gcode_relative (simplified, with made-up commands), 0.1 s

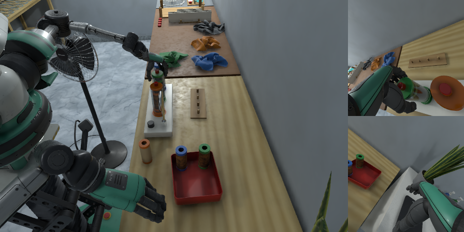R 421 -251 304, 0 0 -100, 100 0 0, 96, tips 15 -12 123, 21 106 124, 4 106 125, -13 107 122, -28 104 102. L 423 477 184, -1 0 -100, -85 -53 1, 68, tips 15 -5 125, 21 -88 126, 4 -88 125, -13 -89 122, -27 -89 109. Base. Camera 532 -521 806, -3 75 -66, 100 0 -4

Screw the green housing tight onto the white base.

T2 G91 G1 X0.2 Y0.3 Z0.6 A0.2 B-0.3 C11.8 S68.0
T2 M100 (middle) -0.1 1.4 0.0
T2 M100 (ring) 0.0 1.1 0.0
